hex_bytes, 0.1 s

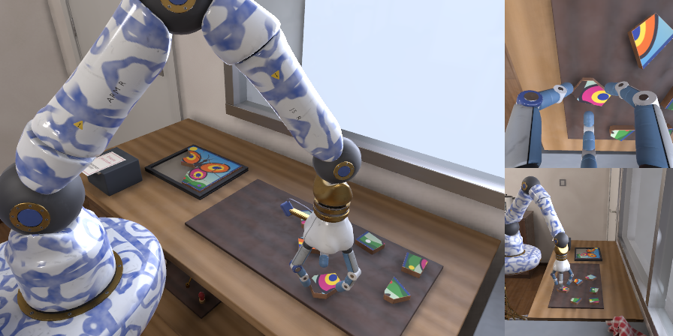R 127 532 498, 0 100 0, 94 0 33, 55, tips 0 -36 147, 31 18 147, -31 18 147. Base. Camera 576, -1 51 86, 100 2 0

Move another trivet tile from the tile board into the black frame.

7F88058158008008009C8800800800800800800800800800800800800
